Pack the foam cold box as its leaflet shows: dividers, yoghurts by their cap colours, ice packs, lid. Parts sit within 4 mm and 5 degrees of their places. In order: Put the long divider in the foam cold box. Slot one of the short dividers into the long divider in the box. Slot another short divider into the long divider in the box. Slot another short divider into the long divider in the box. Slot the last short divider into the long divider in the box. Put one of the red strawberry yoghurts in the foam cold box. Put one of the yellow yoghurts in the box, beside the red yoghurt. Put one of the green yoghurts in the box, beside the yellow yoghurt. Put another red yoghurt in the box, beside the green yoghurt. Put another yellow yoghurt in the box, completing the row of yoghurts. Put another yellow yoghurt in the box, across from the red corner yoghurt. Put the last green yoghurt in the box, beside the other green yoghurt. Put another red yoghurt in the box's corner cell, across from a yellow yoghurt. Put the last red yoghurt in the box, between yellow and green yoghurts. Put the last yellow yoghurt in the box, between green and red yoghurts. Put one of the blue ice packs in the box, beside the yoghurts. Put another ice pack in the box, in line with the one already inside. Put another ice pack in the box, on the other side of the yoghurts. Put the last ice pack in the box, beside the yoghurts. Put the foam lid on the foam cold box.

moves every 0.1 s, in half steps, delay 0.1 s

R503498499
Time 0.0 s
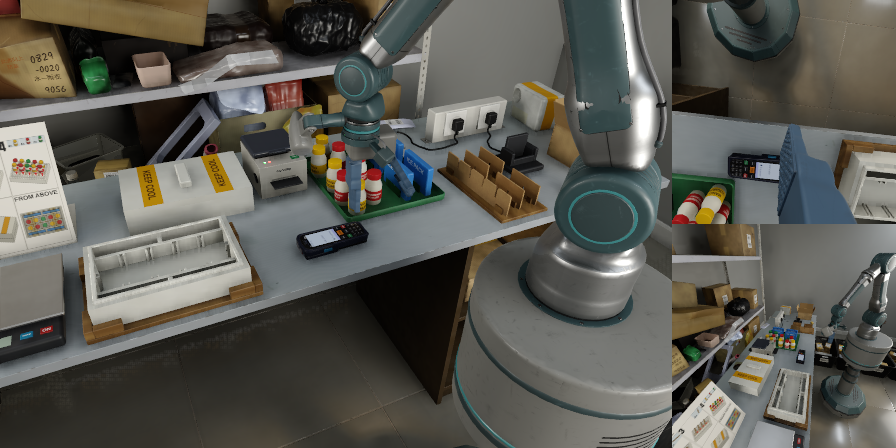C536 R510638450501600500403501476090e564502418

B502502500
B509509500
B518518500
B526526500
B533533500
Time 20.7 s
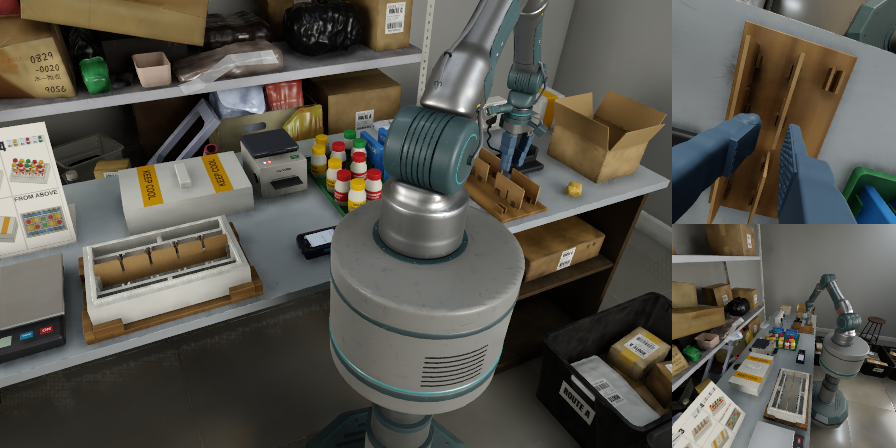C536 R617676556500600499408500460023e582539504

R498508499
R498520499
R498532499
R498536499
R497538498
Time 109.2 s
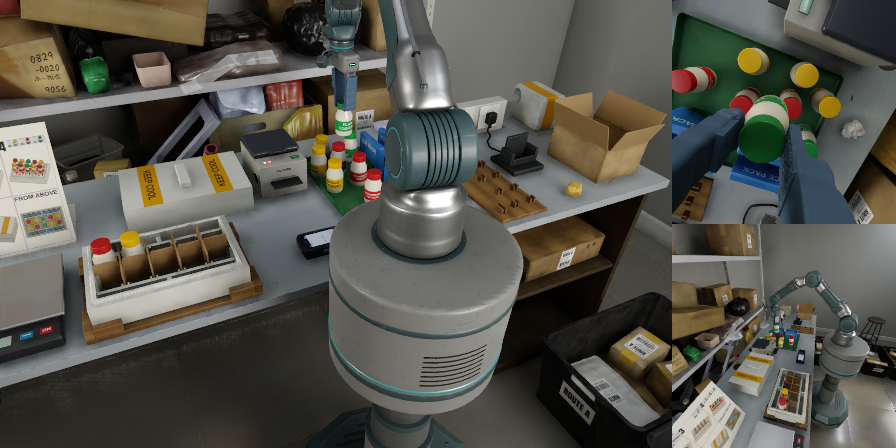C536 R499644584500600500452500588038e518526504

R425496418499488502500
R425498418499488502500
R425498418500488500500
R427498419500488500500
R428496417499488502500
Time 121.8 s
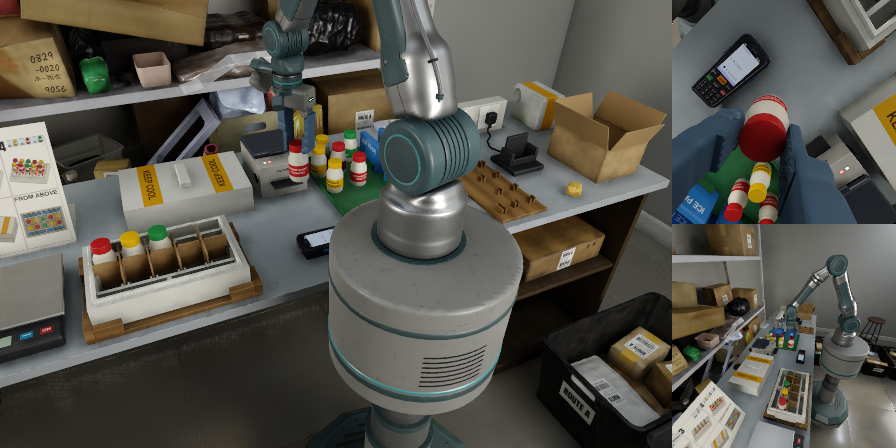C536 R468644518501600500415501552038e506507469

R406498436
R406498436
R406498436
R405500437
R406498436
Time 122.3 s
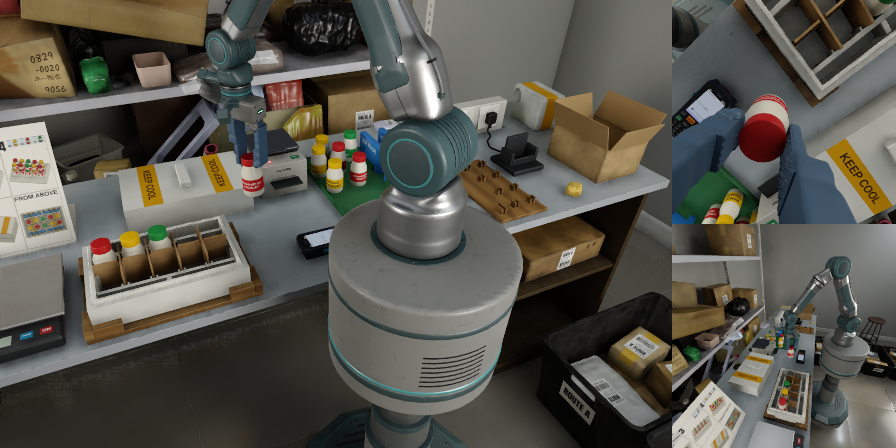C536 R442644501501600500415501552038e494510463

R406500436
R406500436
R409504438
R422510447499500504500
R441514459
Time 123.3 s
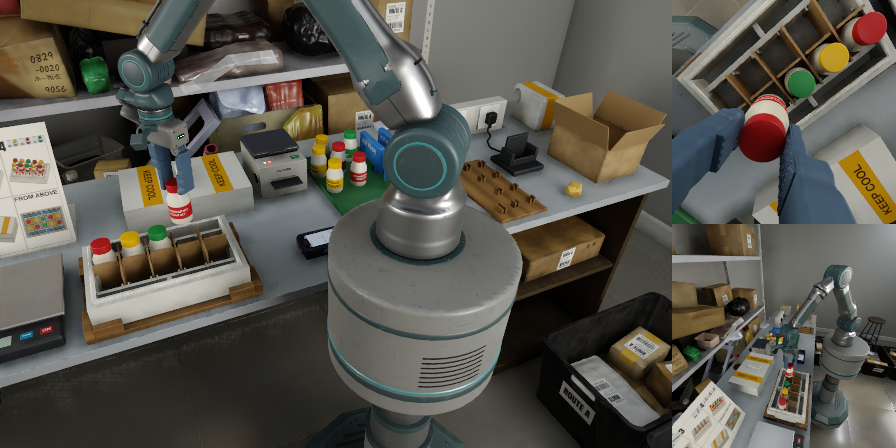C536 R411647481499600500415499552038e478517456

hold
hold
hold
R504496498
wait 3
R503518499
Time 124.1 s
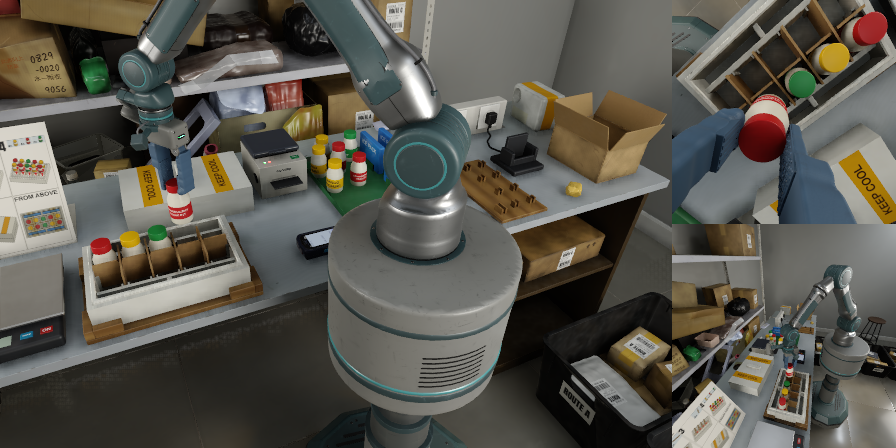C536 R411647481499600500415499552038e478517456

R503540499502500501500
R502546501
R503540499
R504538498502498501500
R503538499
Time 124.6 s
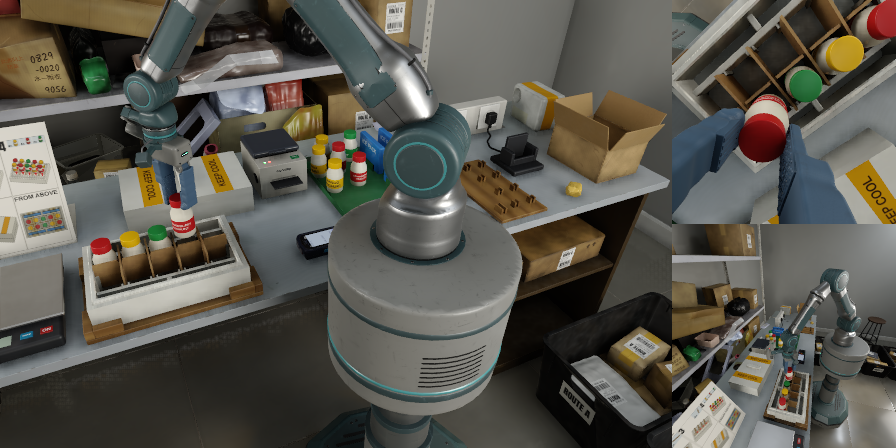C536 R411658482499600501415498552038e472523458

R503544499
R501548498
R501544498
R502536497
R504526498
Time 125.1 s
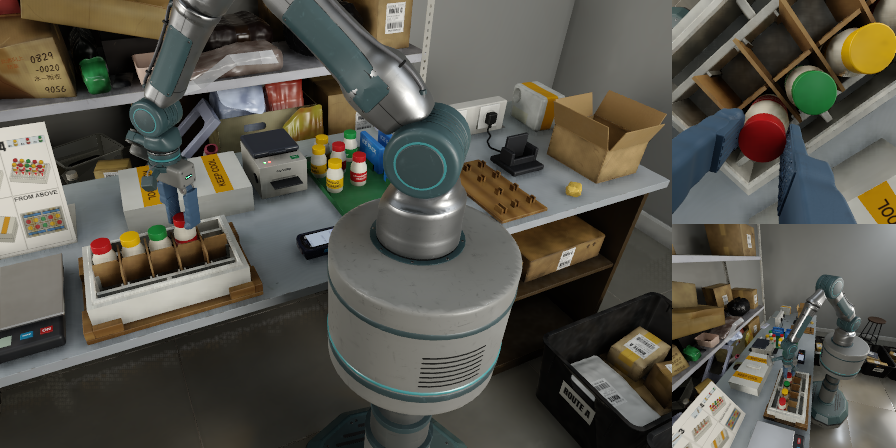C536 R411671482499600501414498552038e466529460

R503520499500500500510
R502508501500500500508
R500500500
hold
hold
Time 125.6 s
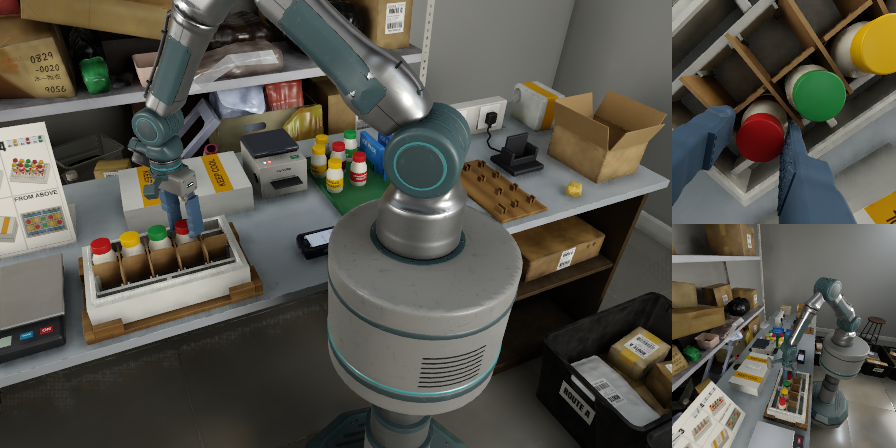C536 R411674482499600501414498552046e464531461

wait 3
R504472498
R504444498
R504416501
R512406508
R533418530500502500500
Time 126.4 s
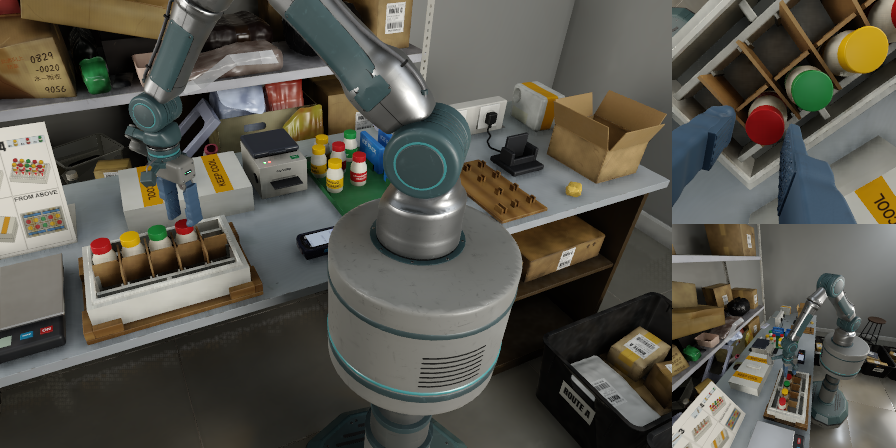C536 R411661482498600502414498552046e473522458

R555442554
R568468571498502499500
R573484574
R575492575501502498500
R576496573501504498500
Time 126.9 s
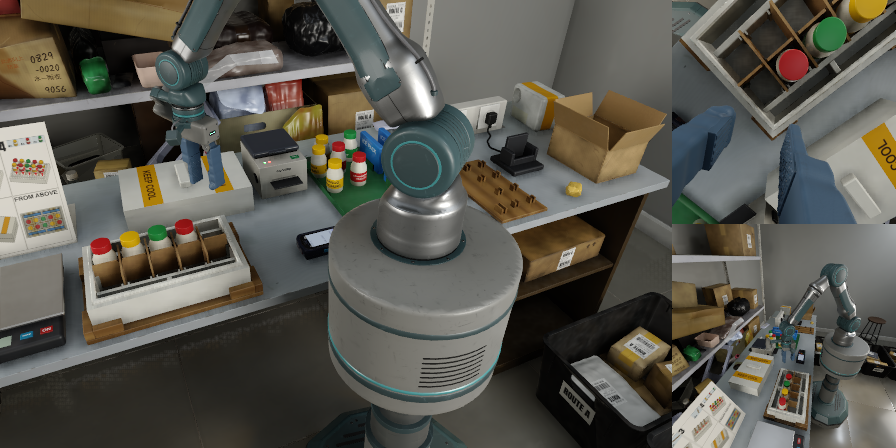C536 R427650498498600500415498553046e486515465

R576498573
R576498576501502498503
R576496576501504498503
R576498576
R575498575499502497500
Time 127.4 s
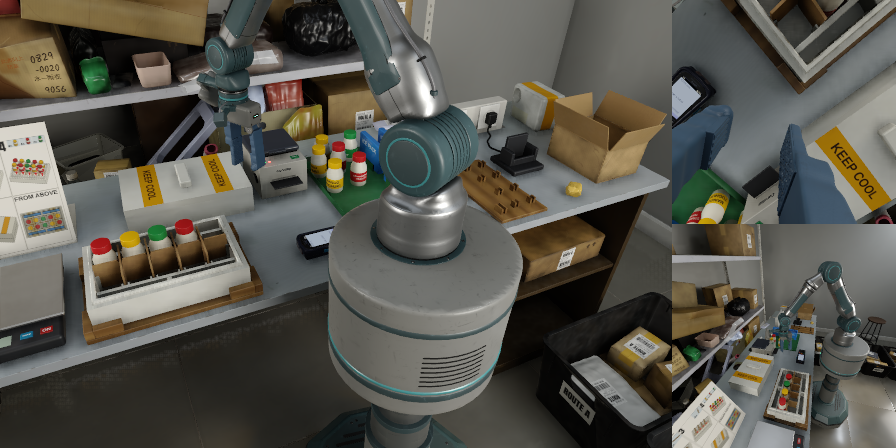C536 R447650519498600500417499556049e495514475

R575498575499502497500
R575498575501504498500
R576498576
R576498576501502498500
R575498575501502498500
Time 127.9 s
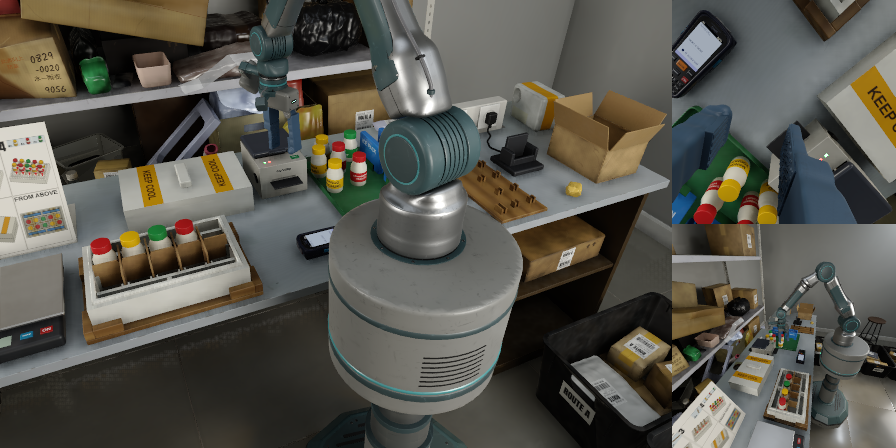C536 R467650539499600499418500557049e504516486

R575500575501504498500
R575502575
R574512572501502498500
R571528570
R560550561
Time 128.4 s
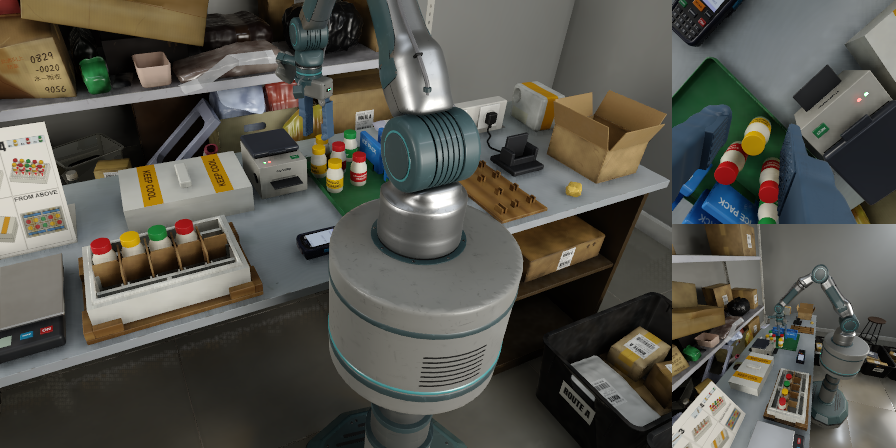C536 R486652560499600499419500559049e513522498

R547566549
R529568529
R514558512
R503532502
hold
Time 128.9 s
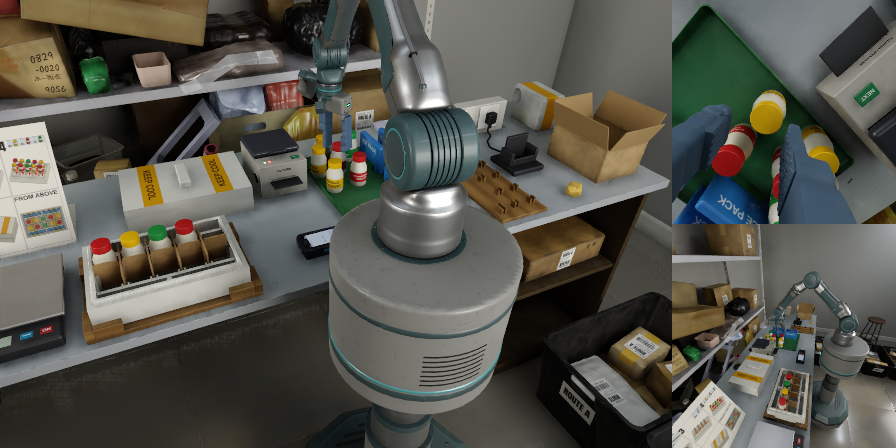C536 R495669569500600498419501559049e514532509

R499498497
hold
hold
hold
R501510498
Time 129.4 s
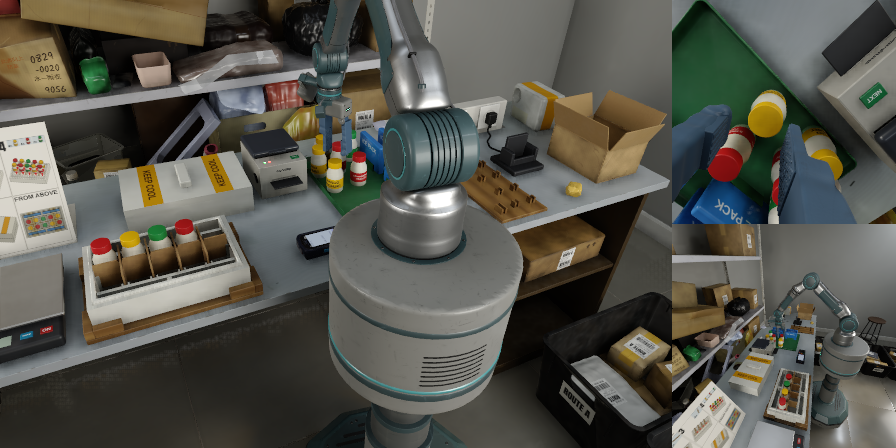C536 R495669569500600499419500559049e514532509

R501524498
R501536498
R498540499
R499536497
R501528498501500498484
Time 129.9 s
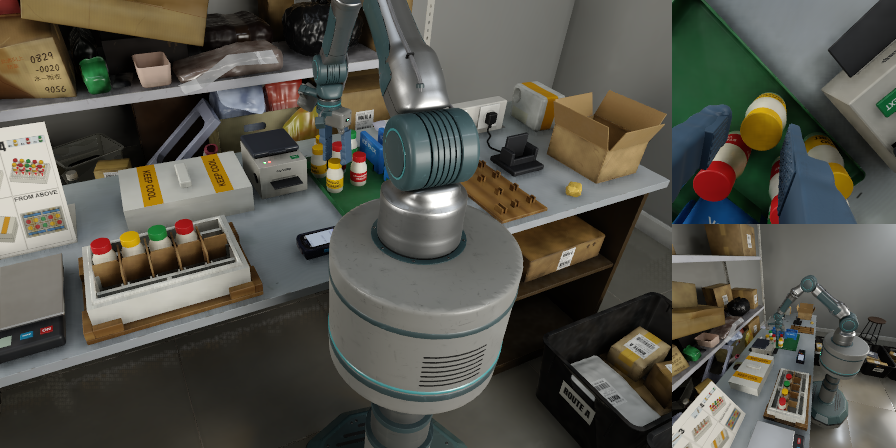C536 R495679569500600499419501559049e513538513

R504514498
R503502495
R503500495
hold
R502500497500500500492
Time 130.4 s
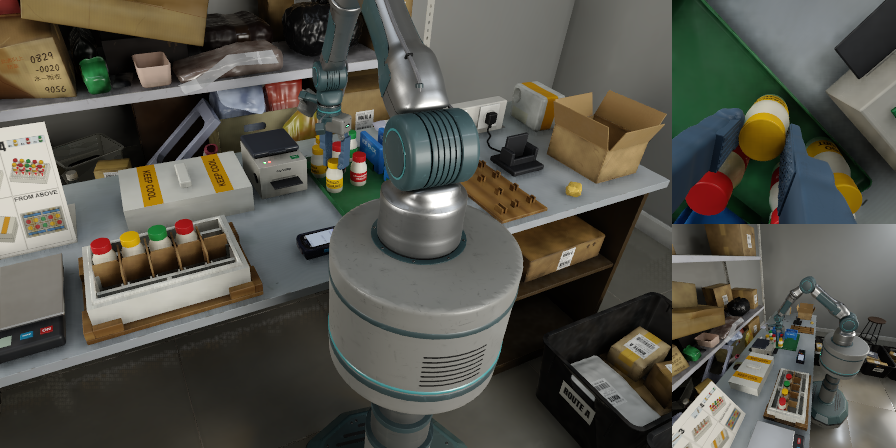C536 R496680569500600500419501559038e512539513

hold
hold
hold
R502476497
R502450497
R499416497
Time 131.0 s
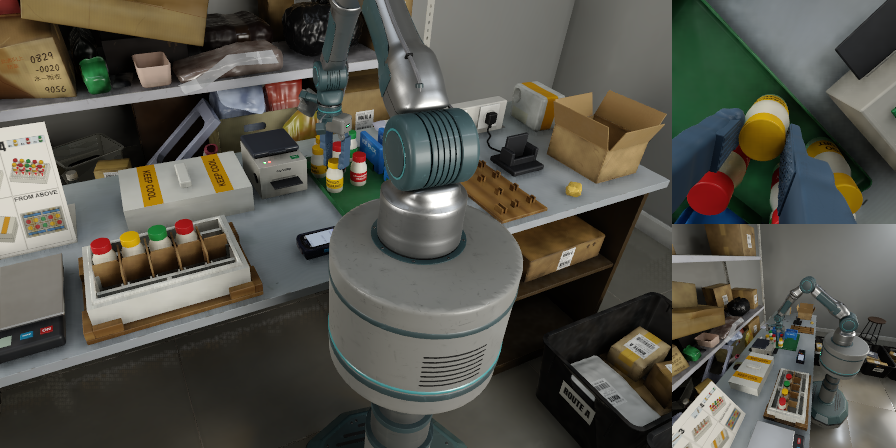C536 R496678568500600500419501559038e513536511

R497396493
R487388484
R475394469
R459412450500498500500
R445430436500496500500
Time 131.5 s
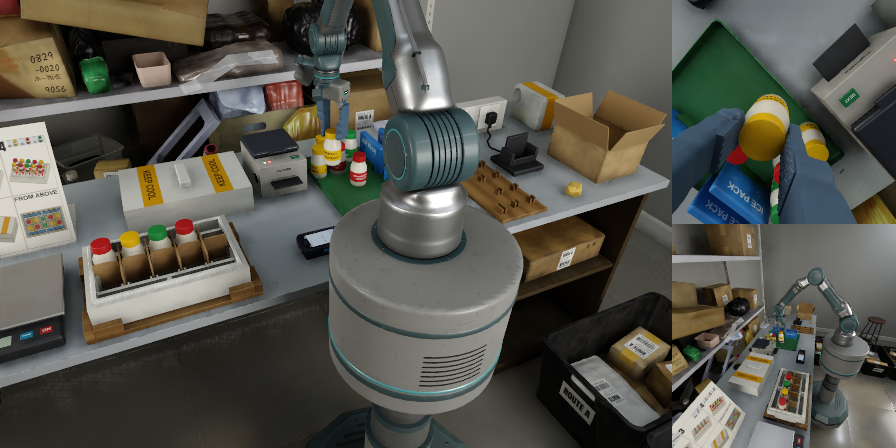C536 R492651564500600500419500559038e514520496

R435456422
R429476415497496501500
R426490413
R426496413499498502500
R426498413499496502500
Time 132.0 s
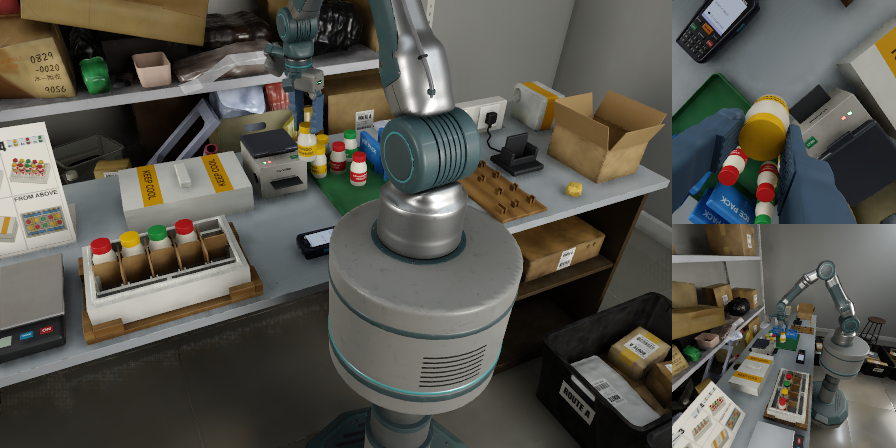C536 R473643543501600500418501557038e507512481

R426498413
R426498413499498502500
R427498412499496502500
R427498412
R426498413499498502500
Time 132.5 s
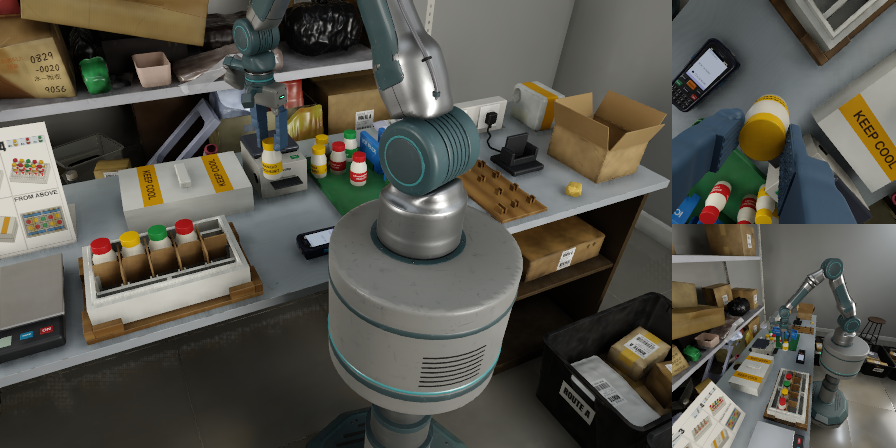C536 R453643520501600500416500554038e499510470

R426498413501498503500
R427498412501496503500
R427500412
R429504415
R439510429497498501500
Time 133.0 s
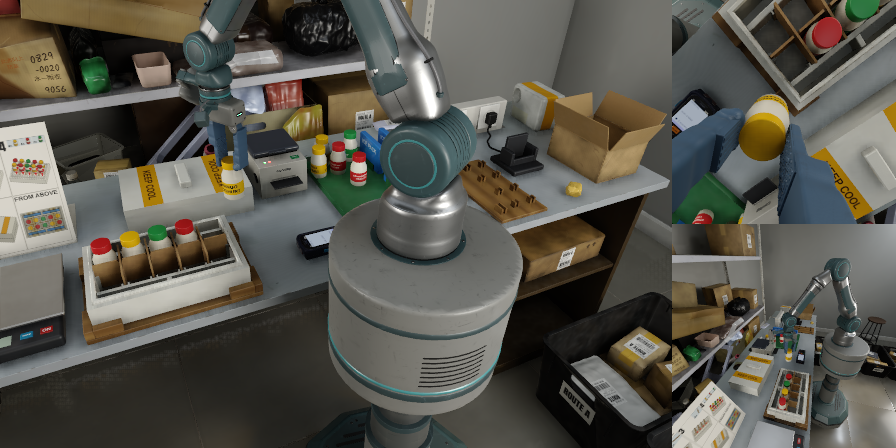C536 R433644497500600502415499553038e490511460

R453514444
R475510469499500502500
R492502490
R501496498
hold
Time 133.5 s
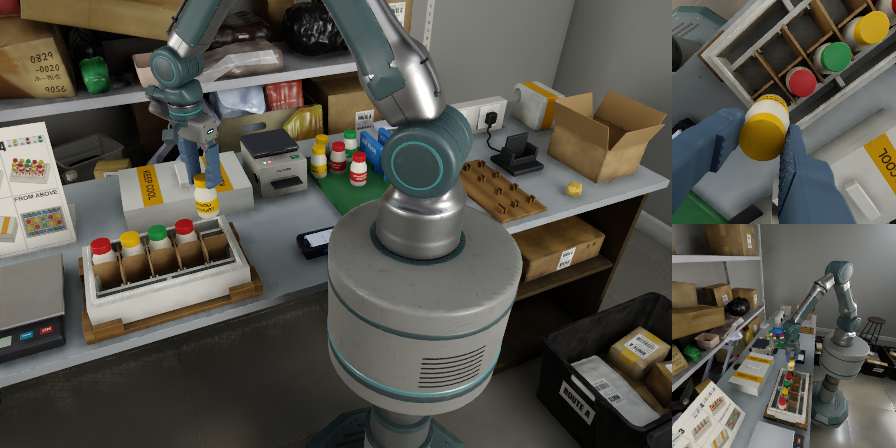C536 R425647487500600501415500552038e485513458

R501500498
R501522498
R502546501
R503554499
R503548499
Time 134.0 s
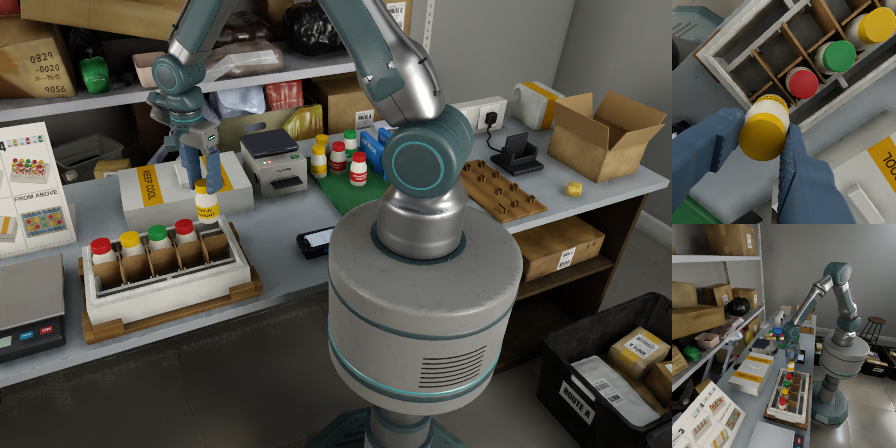C536 R425654487500600501415500552038e480517460

R504546498500500500500
R503552499
R501554498
R501552498
R501538498
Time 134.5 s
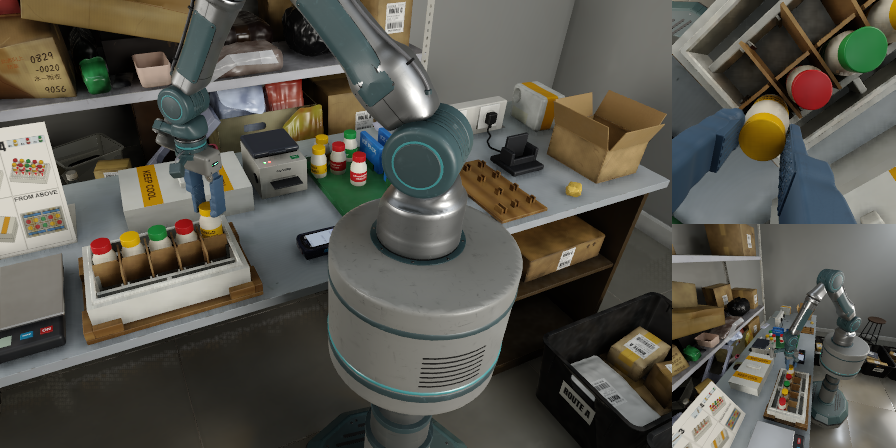C536 R425668487500600500415500552038e472525464

R503526499500500500510
R503510499500500500508
hold
hold
hold
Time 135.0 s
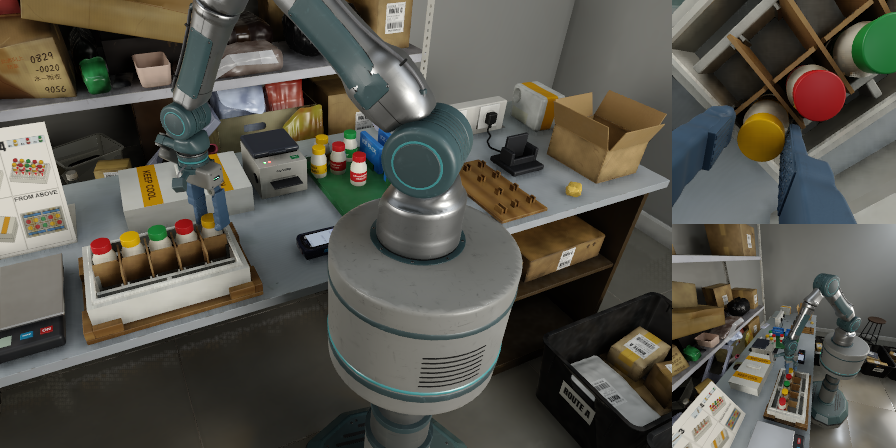C536 R425673488501600500415500552046e470527465

hold
R501498498
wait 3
R503470499
R503442502
R509420511
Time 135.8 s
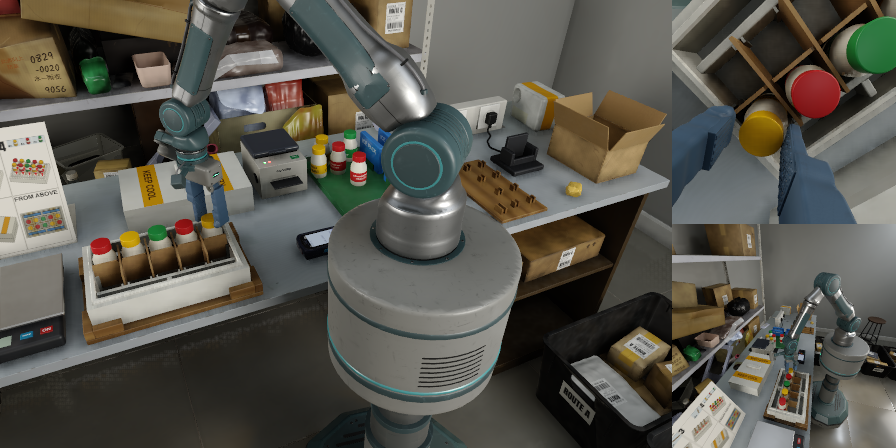C536 R424668488500600501415500552046e473524464

R518416527500498500500
R530436555500494500500
R545462579500490500500
R551484593500486500500
R551490595501484498500
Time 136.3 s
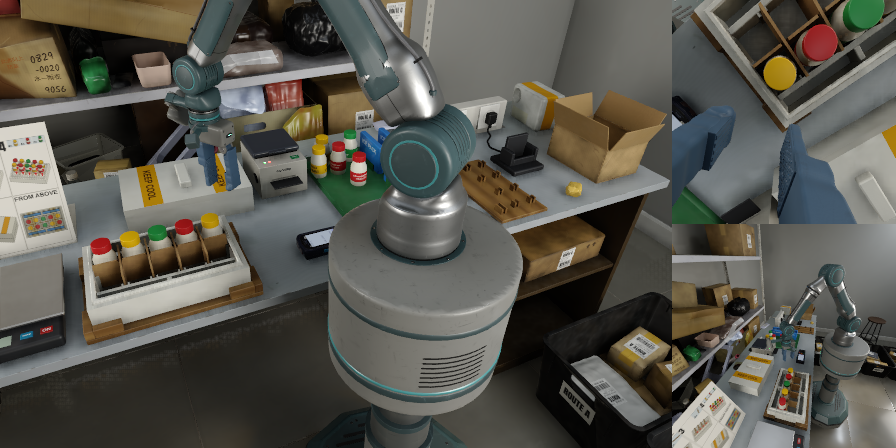C536 R433654504500600500411500546046e485517469

R549496594501484498500
R551498593501484498500
R552498594501484498500
R552498594500482500503
R552498594502482501503
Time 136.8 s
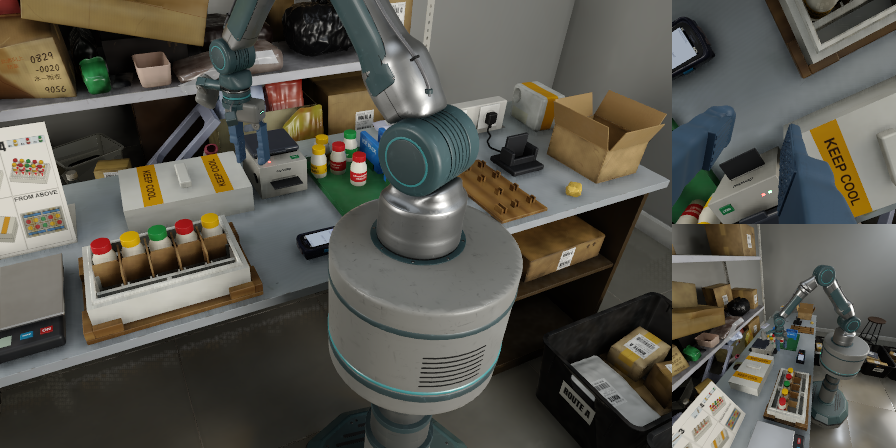C536 R446654530500600499405500531046e492520482

R552498594503482499500
R552496594501482498500
R549496594501482498500
R551498595503482499500
R552498594502482501500
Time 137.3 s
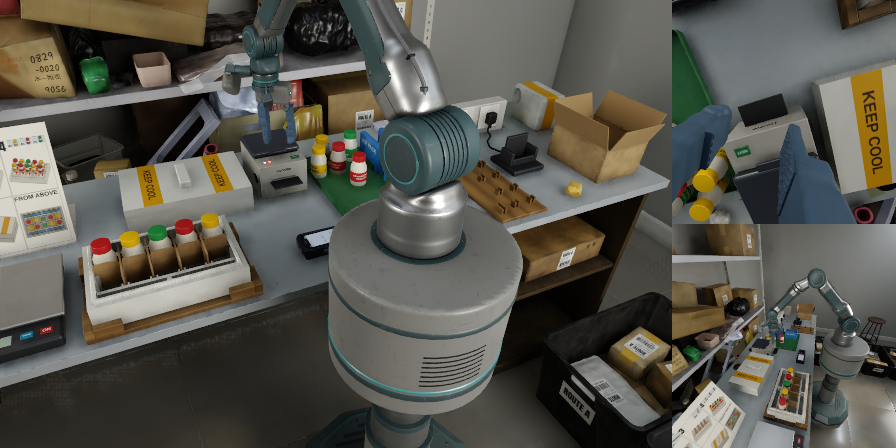C536 R460654556500600499401500514049e498526495

R552496594500482500500
R551496593501484498500
R551498593503484499500
R551500593502486501500
R551506593502488501500
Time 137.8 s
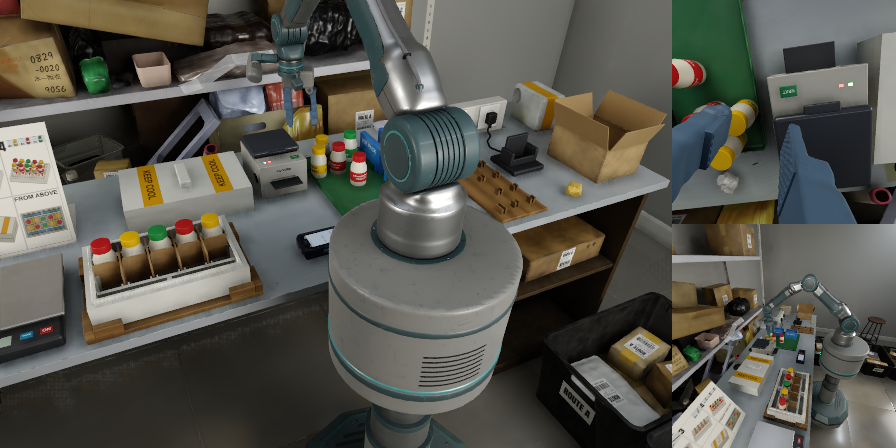C536 R473654581500600499400500498049e505536508

R549516591501490498500
R546534585
R540552573
R526558547
R513554523
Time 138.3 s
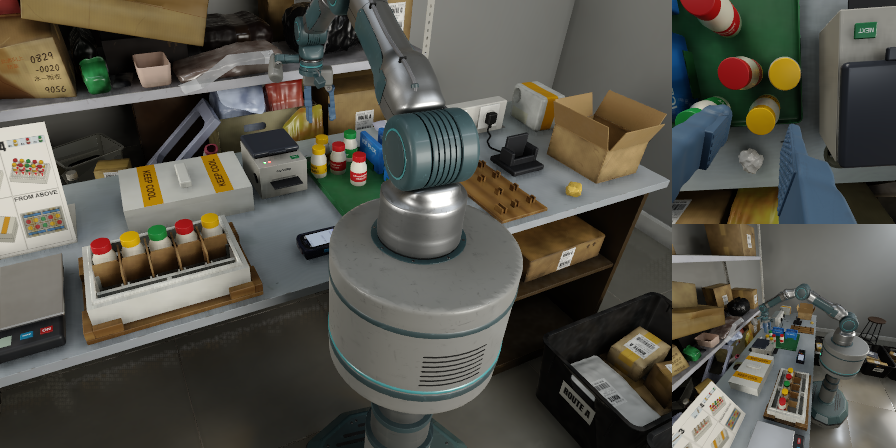C536 R484665602501600498400500494049e509555522

R503530507
R501508498
R501498496502500501500
R499498497
hold
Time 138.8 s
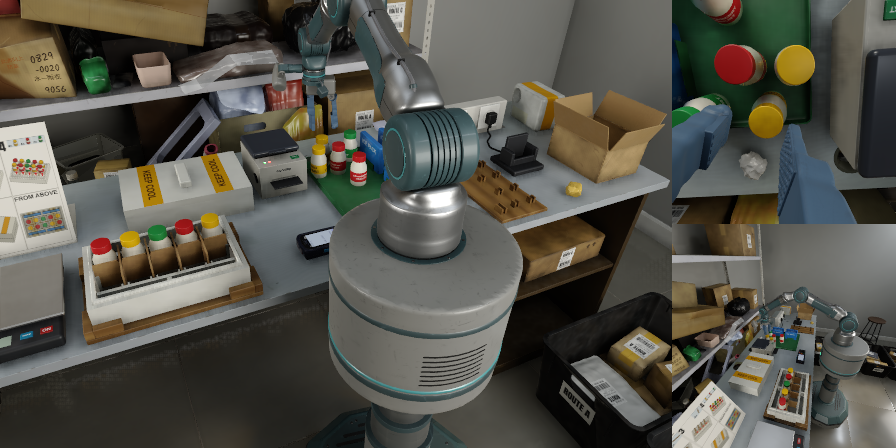C536 R484669603500600499400500494049e509558523

R501500498
R499510497
R499524497
R498536499
R501540498
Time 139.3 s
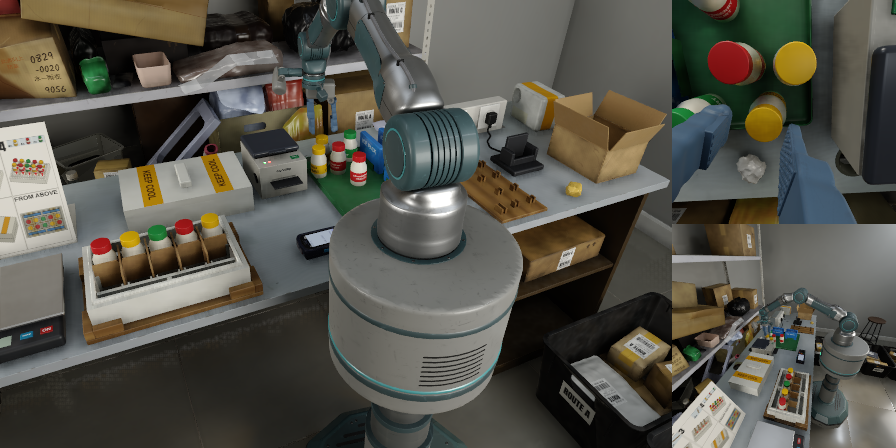C536 R484674603500600499400500494049e509561525

R501536498
R501528498502500501484
R504514498
R507504497
hold
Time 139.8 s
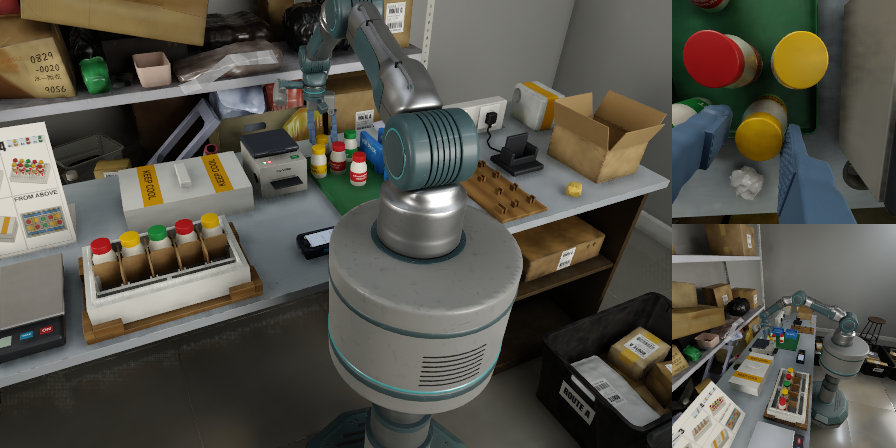C536 R485681603500600499400500494038e509565526

hold
hold
R502496497500500500492
hold
hold
hold
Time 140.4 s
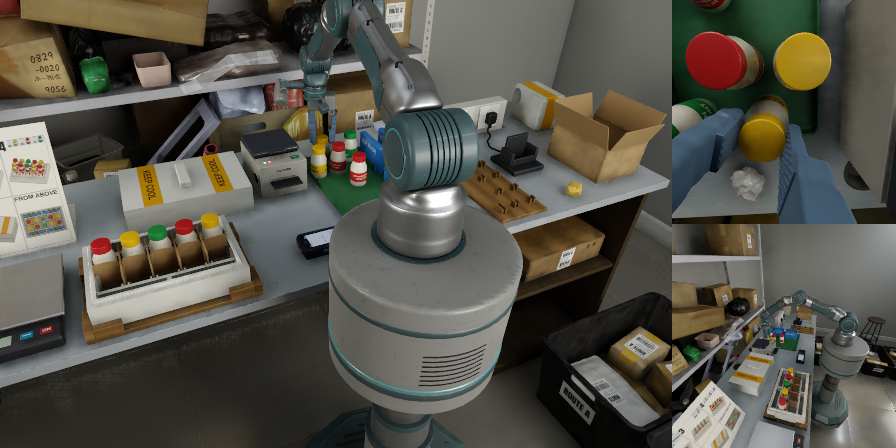C536 R485681603500600499400500494038e509565526

hold
hold
hold
R499494497
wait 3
R501474498
R501448498
R501418498
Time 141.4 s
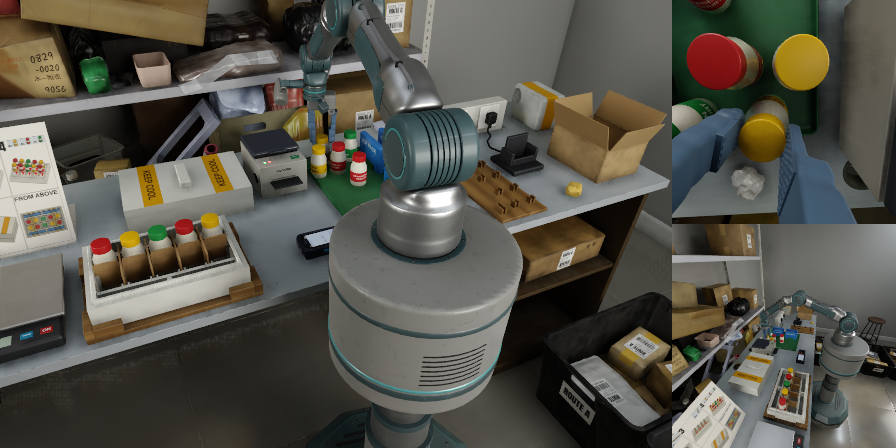C536 R485678603500600499400500494038e509561525

R501400496
R495390487
R485394473498502499500
R468408451
R454428432500504500500
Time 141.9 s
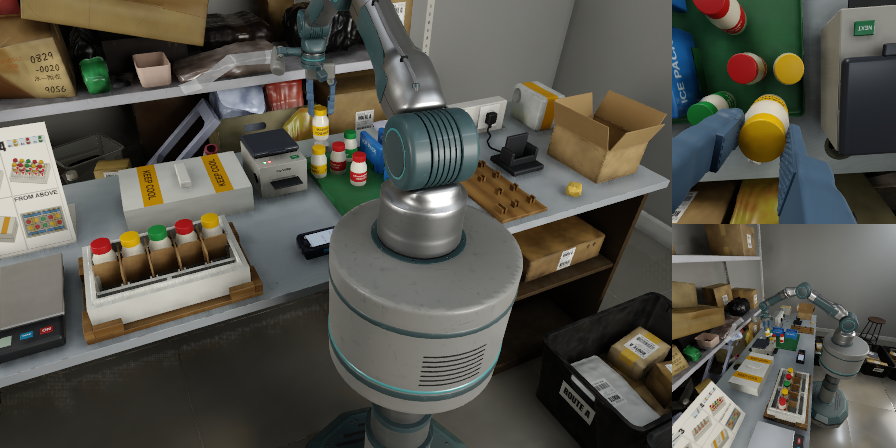C536 R482652600500600500400500495038e509544516

R447452418500504500500
R440472411498504499500
R437488408498504499500
R437494408500504500500
R441496406499504502500
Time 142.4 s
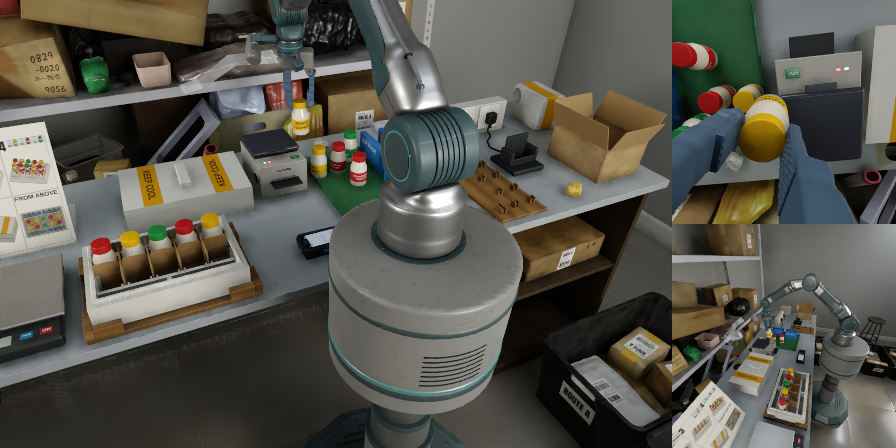C536 R465643575500600500400500499038e502529501

R441496406499504502500
R438496407499504502500
R438498407500504500500
R439498408498506499500
R439496408497506501500
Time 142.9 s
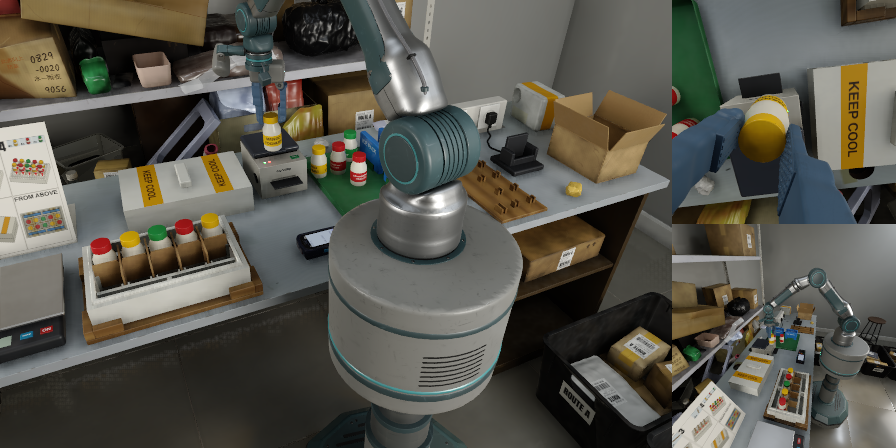C536 R449644553500600501400500503038e495522488

R439496408499504502500
R439496408499504502500
R439496408499504502500
R439496408499506502500
R438496407
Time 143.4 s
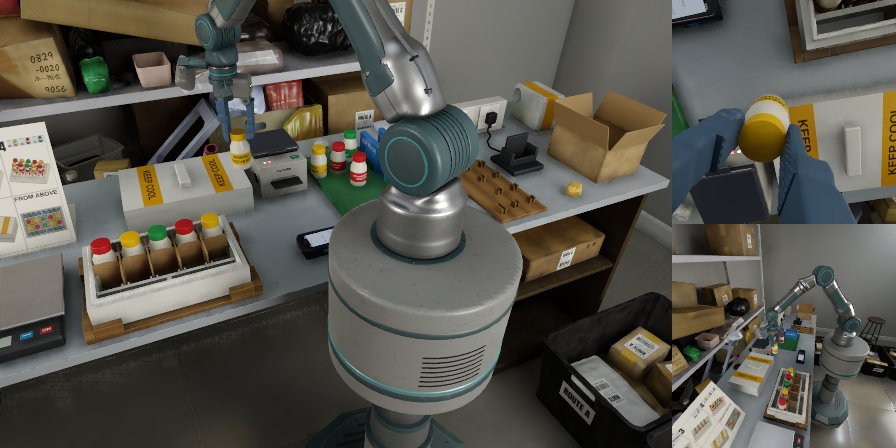C536 R432643528500600500400500508038e487519476

R439496408500504500500
R439496408500506500500
R439496408499506502500
R439496408499504502500
R439496408499504502500
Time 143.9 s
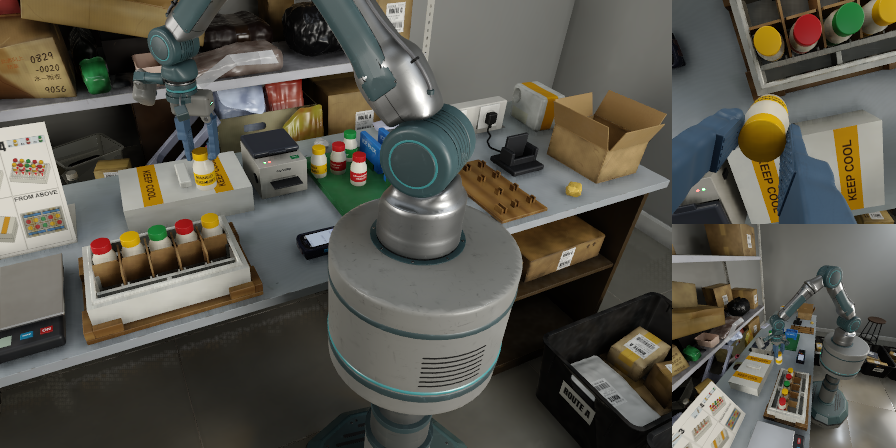C536 R415643503500600501401500513038e479519464

R439496408499504502500
R439496408499504502500
R441496406499504502500
R441496406
R439496408499504502500
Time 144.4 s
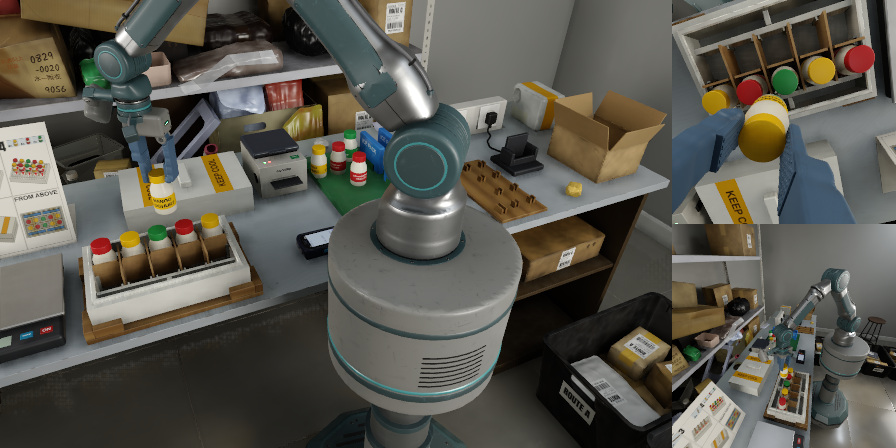C536 R398643479500600501401500517038e471522453

R439498408
R439500408499504502500
R440502411
R450508425
R465512442
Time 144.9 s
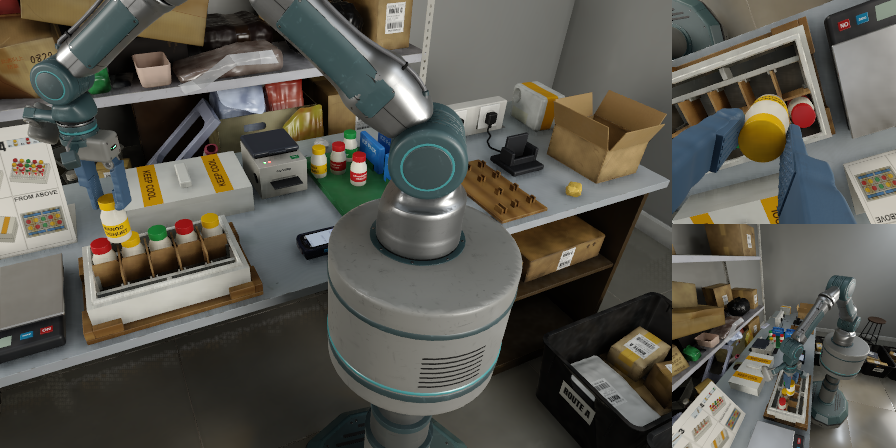C536 R381644455500600501402500520038e461530443

R483508469
R495500489
hold
hold
hold
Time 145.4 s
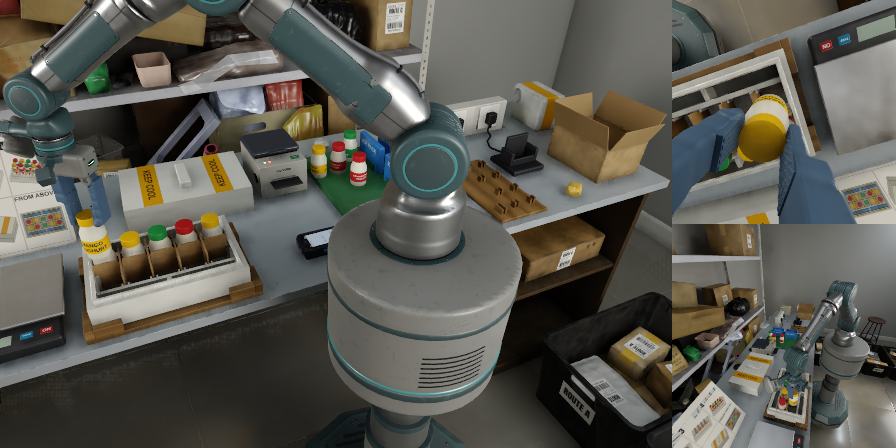C536 R377646449499600501402499519038e459532441

hold
hold
R506498499
hold
R503496499
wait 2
R503518499
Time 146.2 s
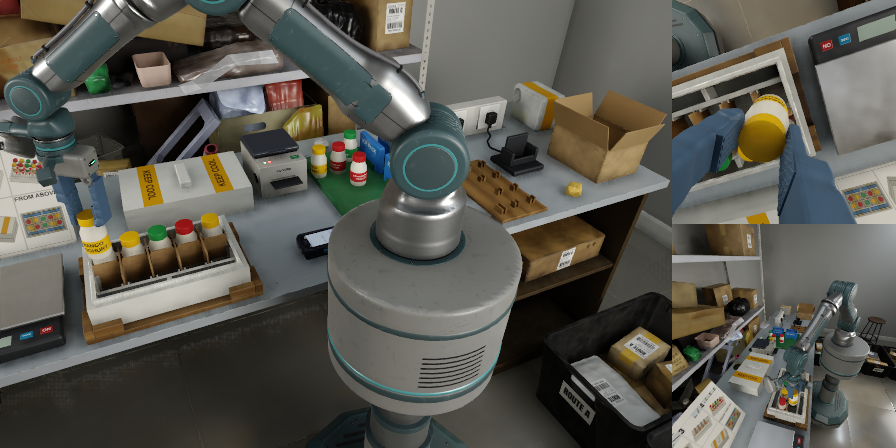C536 R377647449499600500402499519038e459532441

R503540499
R503548499
R501542498
R503538499
R504538498
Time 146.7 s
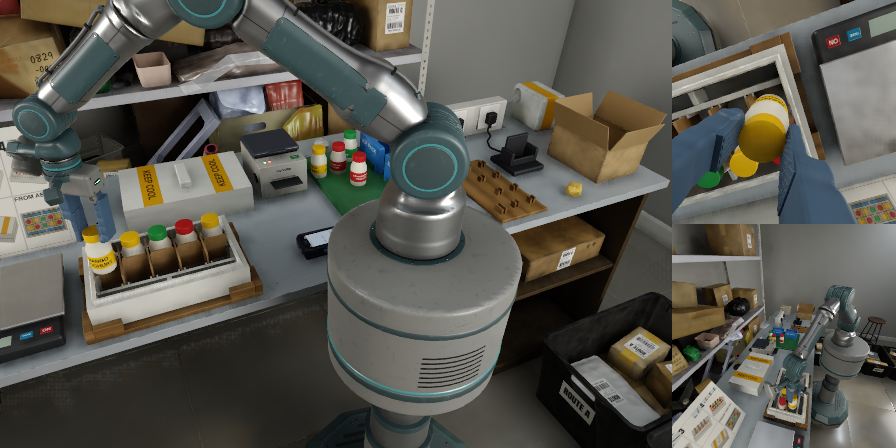C536 R377659449499600501402499519038e455538441

R504542498
R501546498
R501546498
R501538498
R503528499
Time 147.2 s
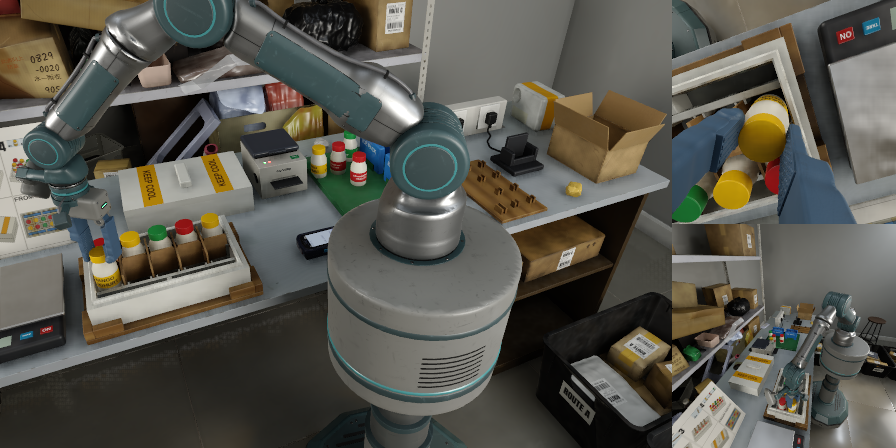C536 R377671449499600500402499519038e450544442

R503518499500500500510
R503508499500500500507
R501498498
R501496498
hold
